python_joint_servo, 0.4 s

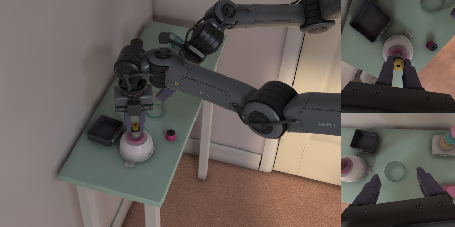R joints 24 29 -28 96 -51 -59 -104, 588 -192 97, 56 8 -83, 14 -99 0, 80. L joints 51 -22 -16 34 26 -89 108, 629 -24 101, 0 0 -100, -96 -28 0, 24. Torso joints 596. Base. Camera 374 882 1094, 12 -69 -71, -98 -18 1
right.servo_j([0.420, 0.500, -0.493, 1.672, -0.888, -1.034, -1.818])
right.gripper.move(0.080)
left.servo_j([0.896, -0.391, -0.284, 0.595, 0.451, -1.548, 1.881])
left.gripper.move(0.024)
torso.move(0.596)
base.move(0.000, 0.000, 0.000)

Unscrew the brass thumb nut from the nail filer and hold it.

right.servo_j([0.420, 0.498, -0.489, 1.674, -0.894, -1.036, -1.814])
left.servo_j([0.898, -0.392, -0.284, 0.597, 0.463, -1.552, 2.698])
left.gripper.move(0.039)
torso.move(0.595)
